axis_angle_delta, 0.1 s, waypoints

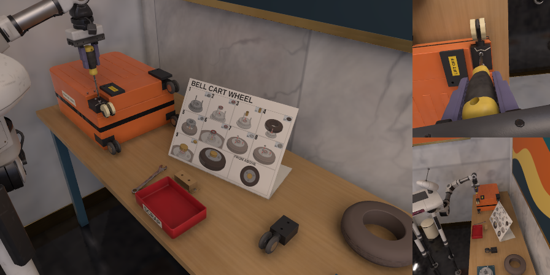R 746 96 343, 0 0 -100, -93 37 -1, 33. Base. Camera -142 -635 745, 79 28 -55, 33 -94 0

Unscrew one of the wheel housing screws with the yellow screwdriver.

position: -0.1 0.0 -0.5; rotation: 0.00 0.02 1.00 45.6; gripper: 0.0
base: 0.0 0.0 0.0
